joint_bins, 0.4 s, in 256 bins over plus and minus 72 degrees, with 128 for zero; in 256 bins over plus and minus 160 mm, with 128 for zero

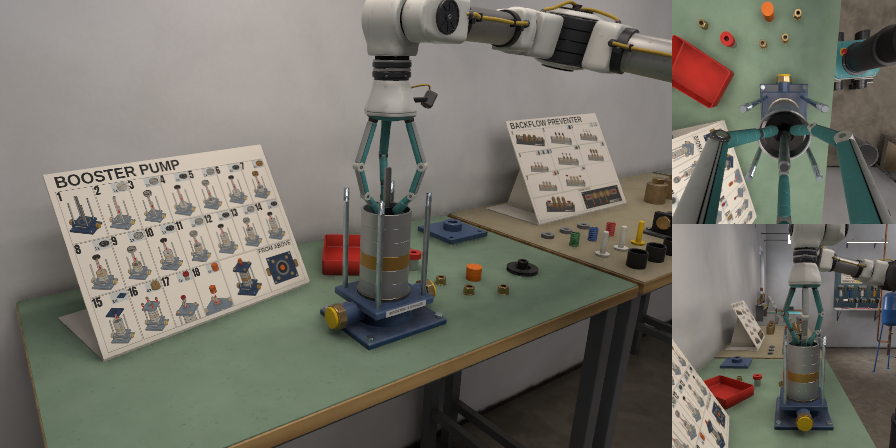R joints 105 -3 -86 91 101 -93 -51, 488 210 208, 0 0 -100, -82 57 0, 21, tips 0 -17 200, 15 9 200, -15 8 200. Torso joints 315. Camera -149 811 458, 75 -58 -31, -61 -79 1

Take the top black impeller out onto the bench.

128 128 128 128 128 128 128 4 128 133 126 121 124 125 135 124 125 128
